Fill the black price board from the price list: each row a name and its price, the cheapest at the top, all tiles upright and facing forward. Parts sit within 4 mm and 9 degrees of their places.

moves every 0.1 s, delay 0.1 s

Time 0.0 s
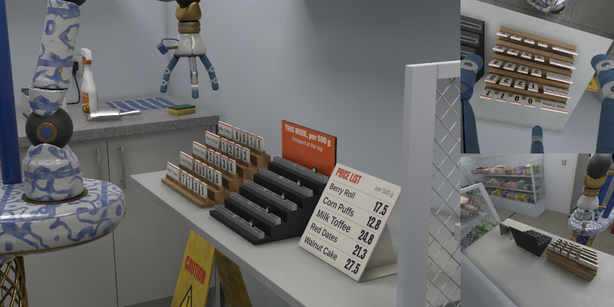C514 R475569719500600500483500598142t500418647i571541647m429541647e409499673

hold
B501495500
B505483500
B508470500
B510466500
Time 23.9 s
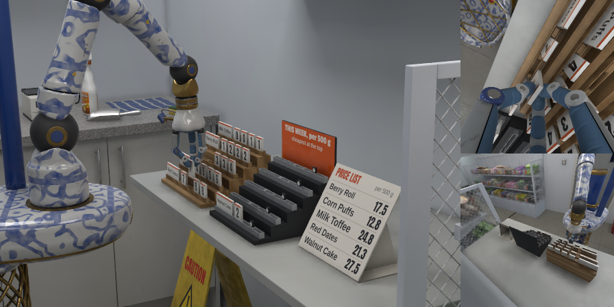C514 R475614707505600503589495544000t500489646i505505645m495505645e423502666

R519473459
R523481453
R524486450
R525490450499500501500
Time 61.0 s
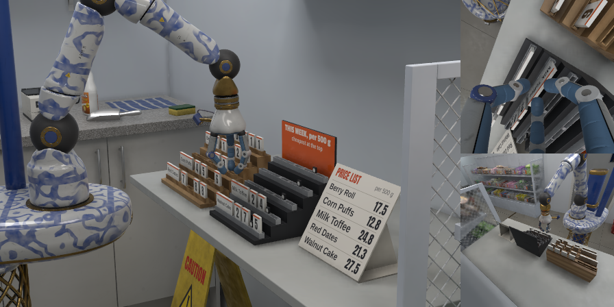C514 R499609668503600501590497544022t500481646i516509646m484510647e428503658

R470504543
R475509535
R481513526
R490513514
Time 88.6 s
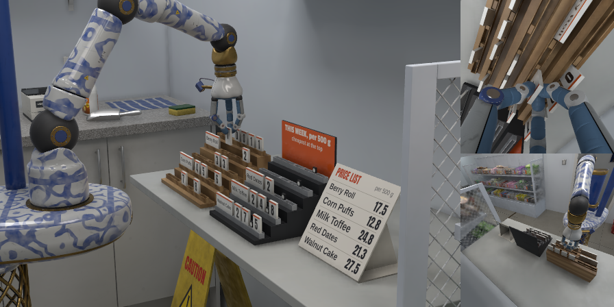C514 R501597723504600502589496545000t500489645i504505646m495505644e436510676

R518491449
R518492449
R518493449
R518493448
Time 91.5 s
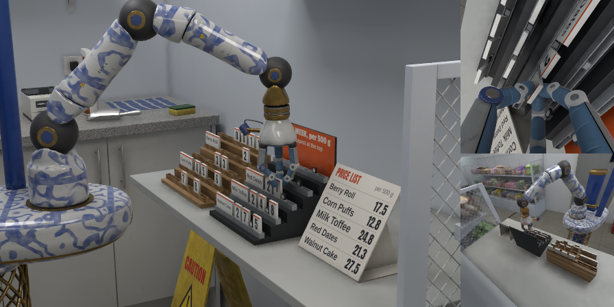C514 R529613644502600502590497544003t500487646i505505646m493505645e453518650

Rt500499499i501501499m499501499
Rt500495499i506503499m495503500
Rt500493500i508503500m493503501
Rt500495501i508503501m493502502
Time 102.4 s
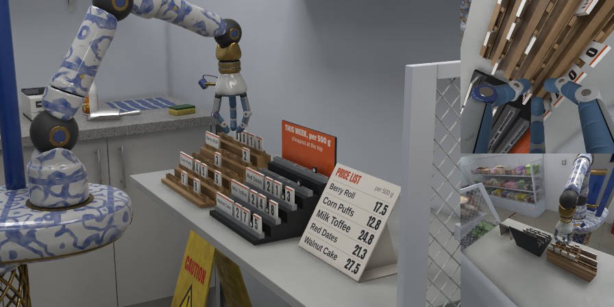C514 R502594716504600502589496545022t500481647i516509646m484509647e434508673

R480497551
R481498549
R482500546501500499500
R485504539
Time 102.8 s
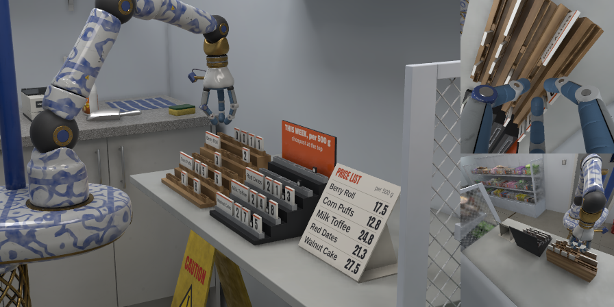C514 R494592738504600502590496544022t500481647i516509646m484509647e434511682

R488507529
R494509517
R497509507
R500506501
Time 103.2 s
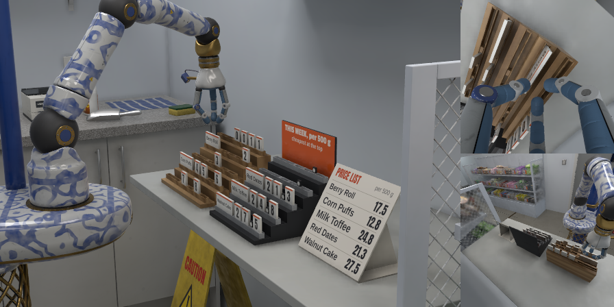C514 R488595750504600502590495544022t500481647i516509646m484509647e434514689

hold
hold
hold
R500504500
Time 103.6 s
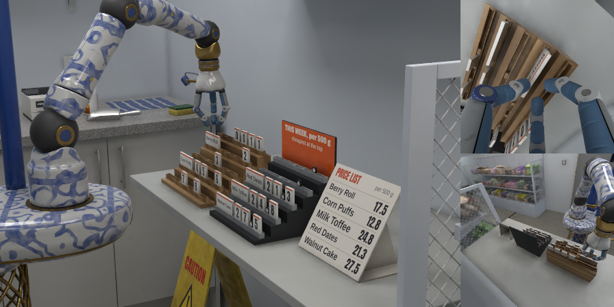C514 R488597751504600502590495544022t500481647i516509646m484509647e435514689

R501510500
R501516500
R500519500t500503500i498499500m502499500
R500518500t500505500i496498500m504497500
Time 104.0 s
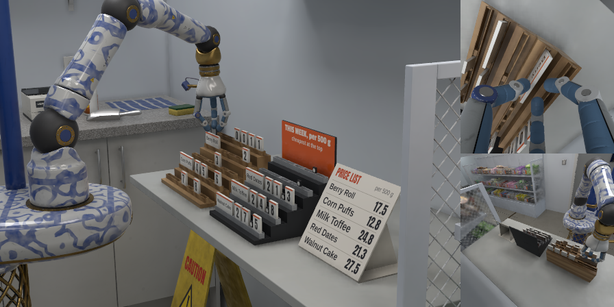C514 R489602751504600502590495544022t500481647i516509646m484509647e435515690

R500514500t500505500i496498500m504497500
R500509500t500505500i496498500m504497500
Rt500505500i496498500m505498500
R500502500t500500499i496497500m501500500
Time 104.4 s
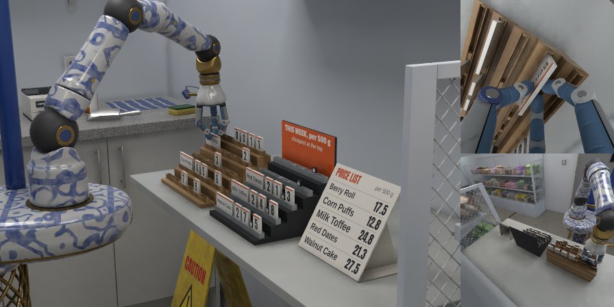C514 R489607751504600502590495544011t500487647i512507647m488507647e437516691

Ri495497500
Rt500499499i495496499
Ri495496499
Rt500505498i493495496m507496497
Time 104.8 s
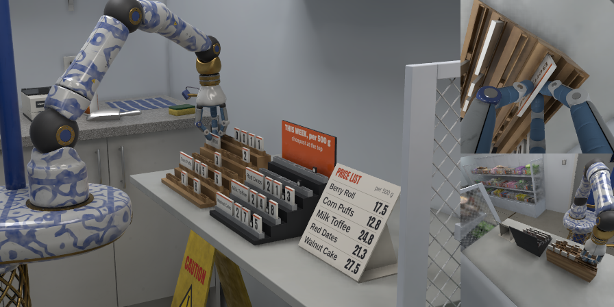C514 R489607751504600502590495544009t500486646i508505647m489507647e437517691

R500499500t500516492i480488485m521487486
R500495500t500527483i470482471m531482473
R499490499t500529480i468480467m531481469
R499484498
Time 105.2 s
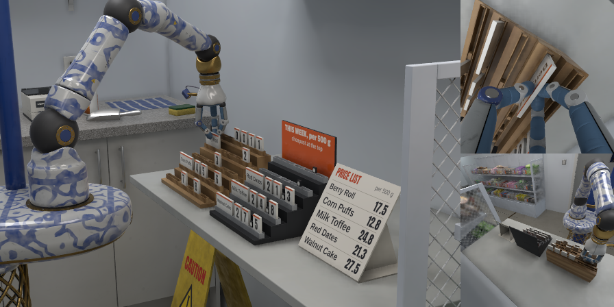C514 R489606751504600502590495544001t500488645i505504645m494504644e437516691

R500482494i468480467
R502484483
R506487470
R512490457
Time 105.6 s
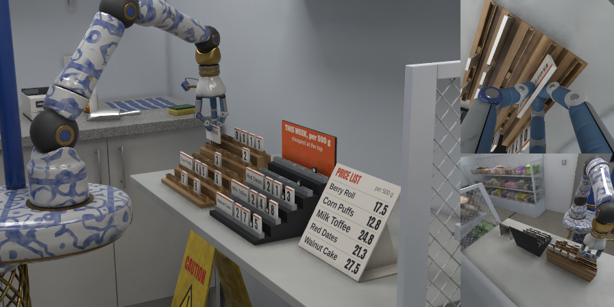C514 R489600746505600502590495544000t500489645i504504645m495504644e435514688

R517492450499500501500
R520494447
R522496447
R523497448
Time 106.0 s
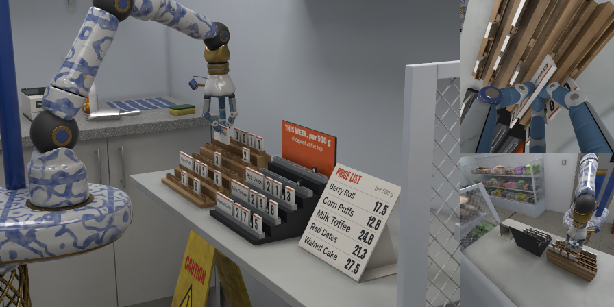C514 R496597726504600502590496544000t500489645i504504645m495504644e433509678

R524497448
R524498449
R525499449
R527500450499501500500
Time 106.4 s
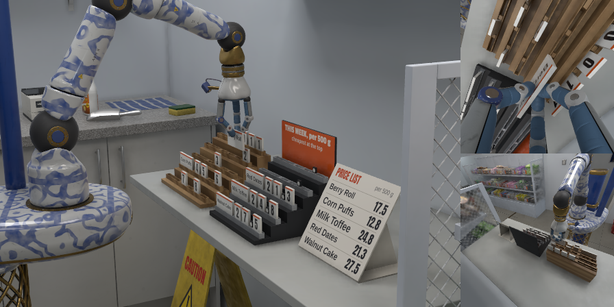C514 R506596704503600502590496544000t500489645i504504645m495504644e434507670

R528501451
R529502452
R529504455499500500500
R526508464
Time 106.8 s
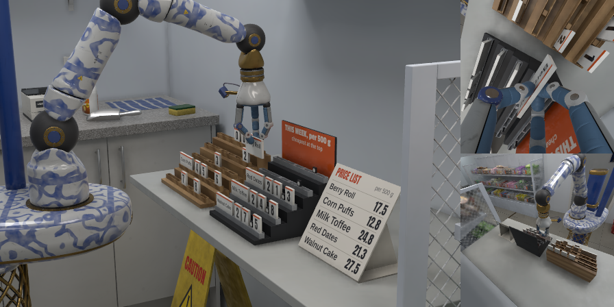C514 R518596684503600502590496544000t500489645i504504645m495504644e440509664

R521511474
R513512486500500500500
R506510495
R502506500
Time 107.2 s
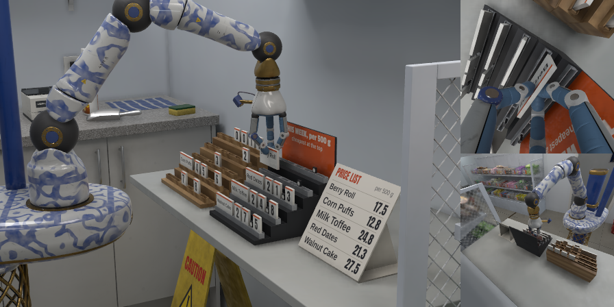C514 R526601674502600502590497544000t500489645i504504645m495504644e447514661

R500502500
hold
hold
R500502500
R500504500
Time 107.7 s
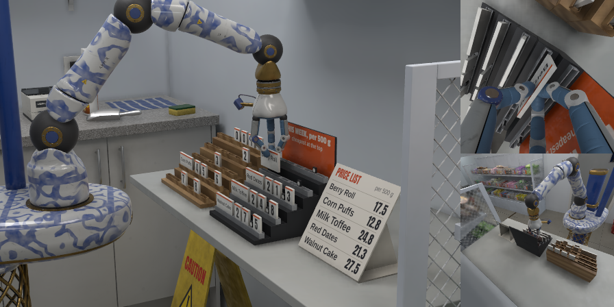C514 R526602674502600501590497544000t500489645i504504645m495504644e448514661

R500506500
R500507500t500521487i474484477m524485479
R500508500t500508496i490494494m509494494
R500508500t500499500i501500500m499500500
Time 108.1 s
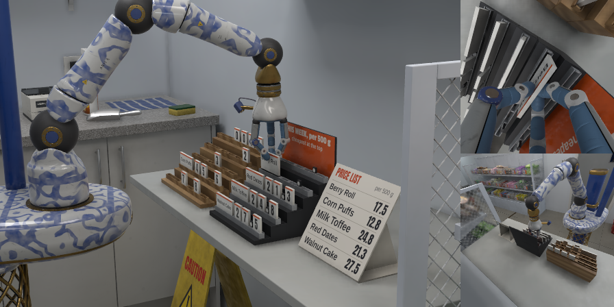C514 R526604674502600501590497544000t500488645i505504645m495504644e449515661

R500507500t500499500i501500500m499500500
R500505500t500499499i501501499m499501499
Rt500499499i501501499m499501499
Rt500496500i505503500m495503500
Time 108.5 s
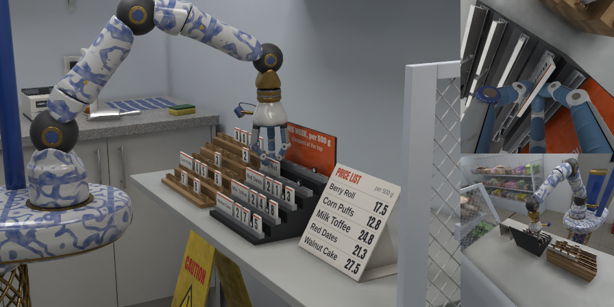C514 R526607674502600501590497544006t500485646i507505646m492506645e449515662

Rt500494501i508504501m494503502
Ri508503501m494503502
Rt500499501m495501502
Rm497501501
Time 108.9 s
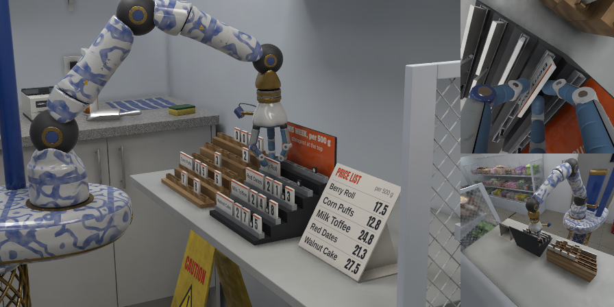C514 R526607674502600501590497544019t500480646i513509646m487509646e449515662

R500495500
R499490500t500501500i501500500
R499483501m499500500
R499479504
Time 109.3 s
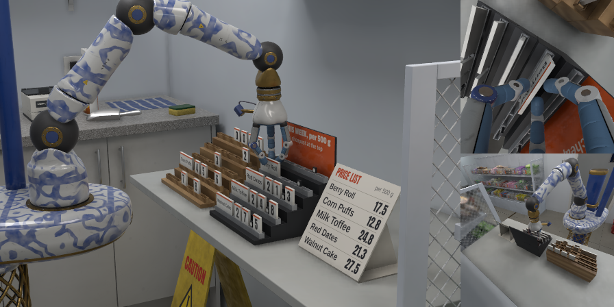C514 R526605674502600501590497544021t500481647i516509646m484509647e449515661

R497477516
R494477529
R491478540
R490480547
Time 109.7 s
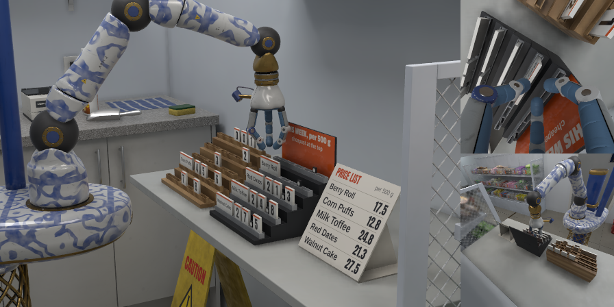C514 R525596680503600501590497544022t500481647i516509646m484509647e446513663

R489482551
R489484552501499499500
R489487550
R490491545
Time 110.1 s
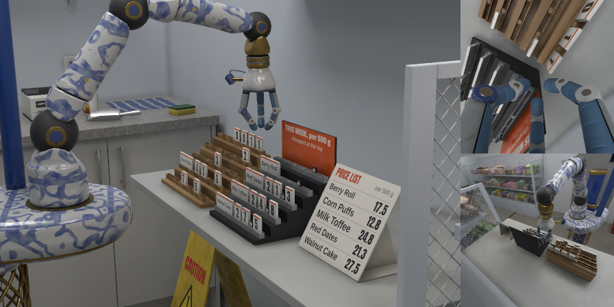C514 R520589701503600501590497544022t500481647i516509646m484509647e444513670

R493499536
R495505525
R497509513
R499510505
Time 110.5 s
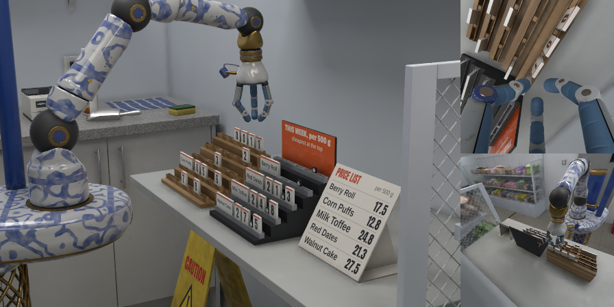C514 R517588716504600502589496545022t500481647i516509646m484509647e444515677

R500507501
hold
hold
hold
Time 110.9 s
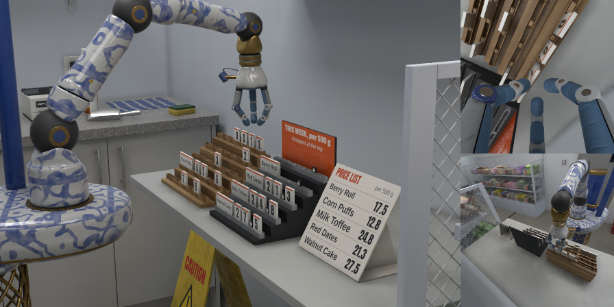C514 R517590718504600502589496545022t500481647i516509646m484509647e444515677

R500505499500501499500
R500510499
R499516500
R500519500t500503500i498499500m502499500
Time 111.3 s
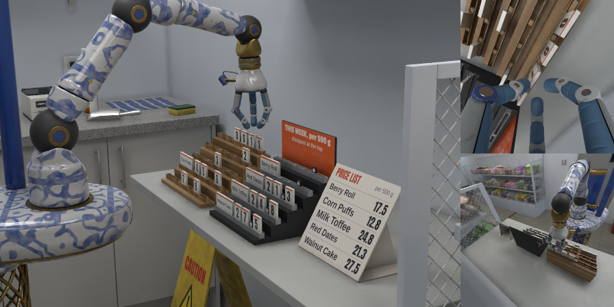C514 R517593718505600502590495544022t500481647i516509646m484509647e444515677

R500518500t500505500i496498500m504498500
R500514500t500505500m504498500
R500509500t500505500i496498500m504498500
R500504500t500505500i496498500m504498500
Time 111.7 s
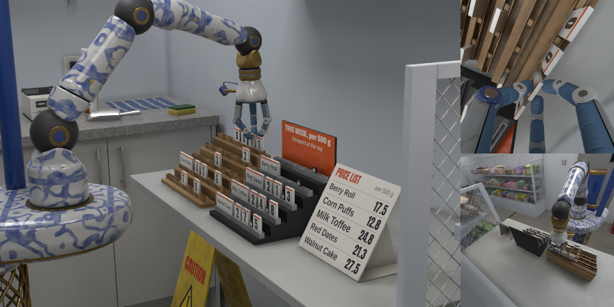C514 R517600718504600502590495544014t500486647i513508646m487508647e445516678

R500501500t500501500i496498500m504497500
Ri496497500m505497500
Rt500499499i496496499m505496499
Ri495496499m506496499
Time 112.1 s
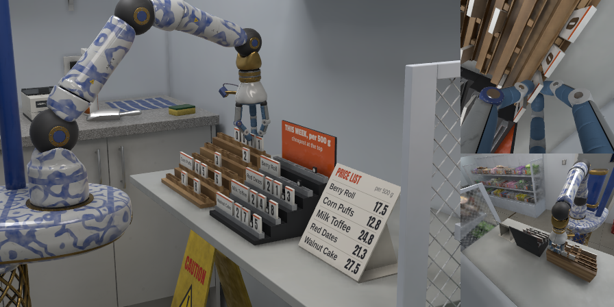C514 R517601718504600502590495544008t500486647i509506647m491506648e446516678

Rm505496499
R500499500m502498499
R500495500t500513494i486492490m515491489
R500490499t500524486i473484477m527484476
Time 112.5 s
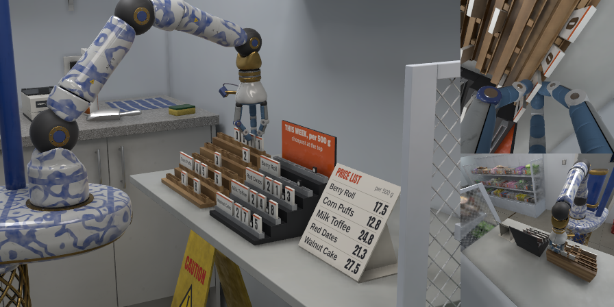C514 R517601718504600502590495544005t500485647i507504647m493504647e446516678

R500482499t500531479i466480465m535480464
R500475498i467481466m534480465
R502471491i467481467m533480466
R505471482
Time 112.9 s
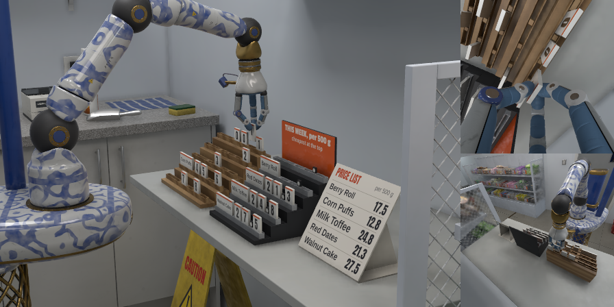C514 R517592717505600502590495544000t500488646i505504645m495504646e444515677

R509477467
R512485455
R515493448500500501500
R516498446
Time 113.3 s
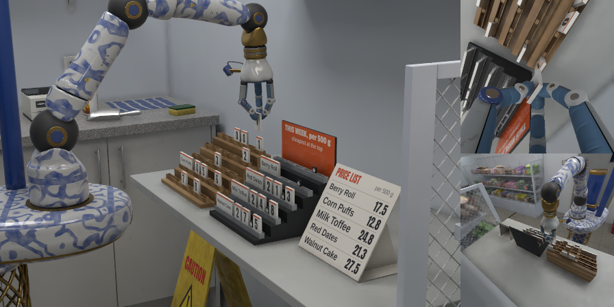C514 R521584702505600502590495544000t500488646i505504645m495504646e443513671

R516502446
R515505445
R515508446499500501500
R515512448
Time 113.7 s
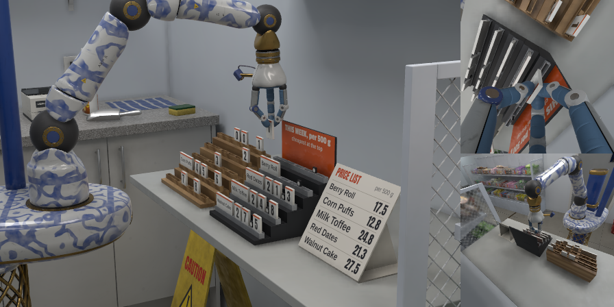C514 R527585680504600503590496544000t500488646i505504645m495504646e445513664

R514517451
R512523456
R508527469
R505529483
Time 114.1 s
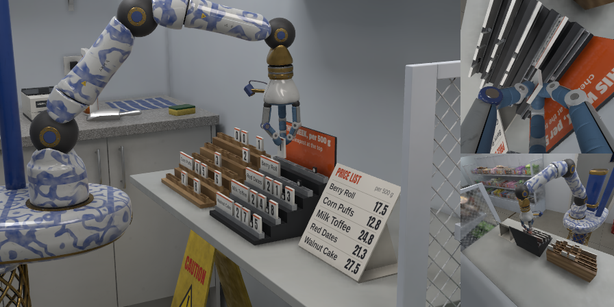C514 R533593660502600502590497544000t500488646i505504645m495504646e451516657

R502523493
R500515498
R500506500
hold
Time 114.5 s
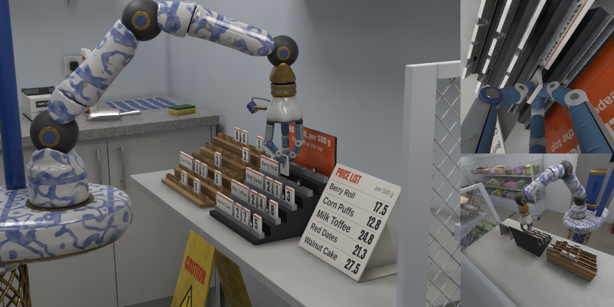C514 R534602657503600502590497544000t500488646i505504645m495504646e453518655

hold
hold
R500502501499500501500
R501505502499501502500
R501507501
